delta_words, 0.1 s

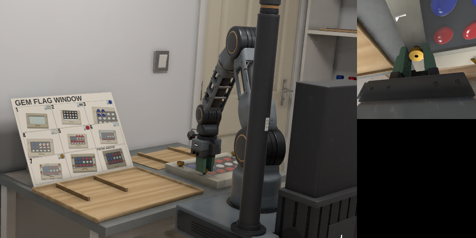R 125 506 1831, 0 100 0, 75 0 66, 25. Base. Camera 561, 1 18 98, 100 -7 0

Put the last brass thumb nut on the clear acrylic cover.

R down 4 tipaway 0 close 4 B500500500
